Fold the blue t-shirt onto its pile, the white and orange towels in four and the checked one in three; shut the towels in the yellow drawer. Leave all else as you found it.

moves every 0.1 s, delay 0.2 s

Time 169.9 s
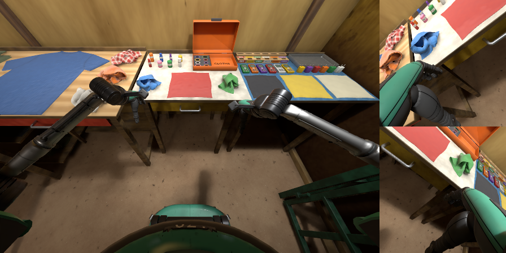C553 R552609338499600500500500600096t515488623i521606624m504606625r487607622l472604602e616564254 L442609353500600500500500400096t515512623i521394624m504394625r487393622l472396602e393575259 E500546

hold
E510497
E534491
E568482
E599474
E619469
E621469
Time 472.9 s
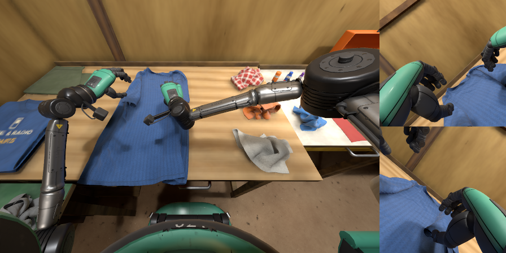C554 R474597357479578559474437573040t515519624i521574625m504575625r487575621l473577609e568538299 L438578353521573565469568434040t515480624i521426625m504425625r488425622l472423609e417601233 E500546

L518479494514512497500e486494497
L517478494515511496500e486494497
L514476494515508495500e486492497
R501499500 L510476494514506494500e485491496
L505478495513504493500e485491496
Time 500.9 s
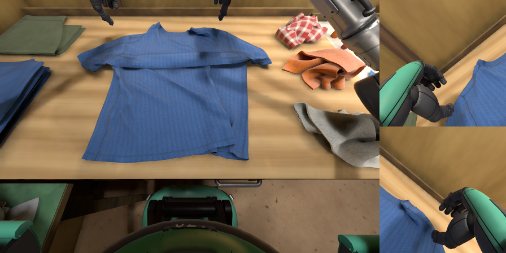C564 R522549377494594534486465593042t515518624i521575625m504575625r488576621l473578609e590541285 L439549373503594534490534407042t515482624i521425625m504424625r487424622l472423609e386527265 E500546

hold
R500502502498500499500t500501500i500499500m500499500r500499500l500499500 L502503501498500500500t500498500i500501500r500501500
R499506505496501499500 L505507504496501501500t501493499i500503500m500501500
R498512511494501499500 L508512508494501501500t500498500i500501500m500500501
R497518515491501499500 L511517511491501501500t500501500m500501500
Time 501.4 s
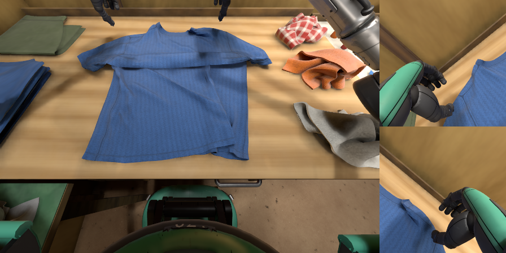C564 R523550378495594532486467593042t515518624i521575625m504575625r488575621l473578609e590541285 L440550373503595532490532406041t515481624i521425625m504424625r488425622l472423609e386527266 E500546

R498521518489502499500 L513521513489502502500
R498522519488502498500 L514523514488502502500
R497522519488502498500 L513523514488502502500e525498523
R497522516489502498500 L511522512489502501500
R499520510493502499500 L508518507494501501500
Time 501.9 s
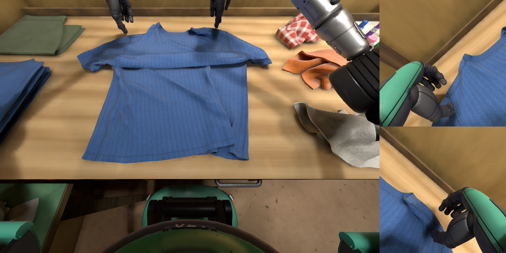C564 R521561386498599514488486598041t515519624i521574625m504575625r488575621l473577609e579540290 L446561379502599514486514402040t515480624i521426625m504425625r488425622l472423609e395528275 E500546

R500517505 L505517503
R500514501 L502514501
R500512500 L501512500
R500509500 L500509500
R500506500 L500506500
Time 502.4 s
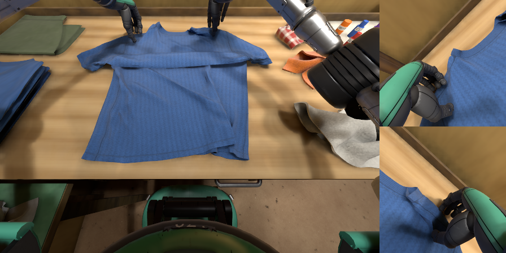C564 R521570389500600505490495599041t515519624i521574625m504575625r488575621l473577609e570539293 L449570382500600506485506401040t515480624i521426625m504425625r488425622l472423609e402529281 E500546

hold
hold
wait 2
R500504497 L500506499
R500507495 L500510499
R500505496 L499510499
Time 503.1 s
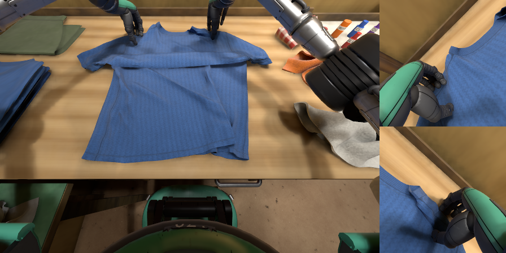C564 R521572390500600505490495599041t515519624i521574625m504575625r488575621l473577609e570541293 L449572382500600506485506401040t515481624i521426625m504425625r488425622l472423609e402531281 E500546

R500505499 L499510500t501501501
Rt500497501 Lt502502501
Rt501496501 Lt502503501
Rt501495501 Lt502503501
Rt500499500i500499500m500499500r500496500l500497500 Lt501501501r500503500l500504500
R500505503t501504499i500497499m500498499r500494500l500494500 L500510502t501494500i500504500m500502500r500506500l500506500
R500505504t501511498i500493499m500496499 L500510503t502484497i500509499m500504499
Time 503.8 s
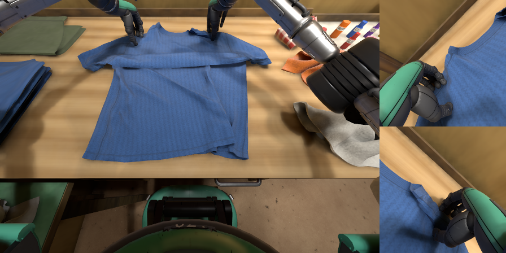C563 R521573388500600506490494599037t515522624i521574625m504575625r488575621l473577609e571542293 L449572382500600506485506401038t514479624i521426625m504425625r488425622l472423609e402531282 E500546

R500505504t502520495i499489498m500494498 L499510504t504473492i500515497m500508498
R500504505t503528491i499485497m500492498r500498500l500498500 L499510505t504468489i499516496m500510498r500503500l500503500
R500503505t503524491i499487496m500492498r500497500l500497500 Lt503480493r500504500l500504500
R500501503t502515494i500490497m500493499r500496500l500495500 L499506501t501491497i500508498m500506499r500505500l500506500
R500500502t500507499i500493499m500495500r500495500l500495500 L499506501t500497500i500506499m500504500r500505500l500505500
